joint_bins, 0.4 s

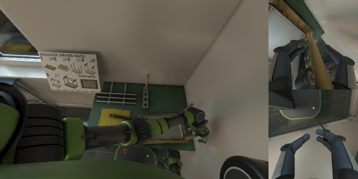R joints 0 -30 78 0 -84 0, 105 -221 750, 7 0 -100, 100 0 7, 16, tips 0 -18 145, 12 16 146, -12 16 146. L joints -60 33 50 48 -68 99, 305 -354 989, -9 -12 -99, -60 -79 15, 53, tips 0 40 145, 12 -30 146, -12 -30 146. Torso joints 836. Base. Camera 97 11 1825, 49 10 -86, 20 -98 0

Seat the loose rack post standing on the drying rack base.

128 128 128 128 128 128 32 128 128 128 128 128 128 128 128 128 128 125 145 124 118 139 99 128 122 128 128 128 128 128 128 128 128 128 128 128
